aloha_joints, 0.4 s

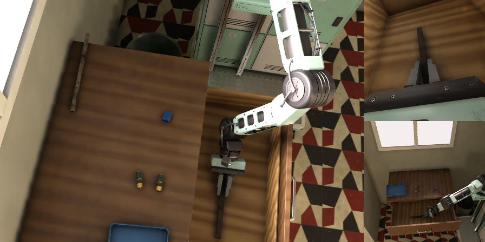R joints -22 97 -23 96 7 -63 -150, 769 -127 552, 82 1 -57, 0 -100 0, 17. Torso joints 655. Camera 1113 -328 1946, -38 2 -92, -13 99 8
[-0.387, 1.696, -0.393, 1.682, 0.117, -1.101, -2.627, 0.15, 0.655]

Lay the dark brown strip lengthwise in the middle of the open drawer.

[-0.419, 1.730, -0.421, 1.656, 0.142, -1.087, -2.586, 0.00, 0.655]
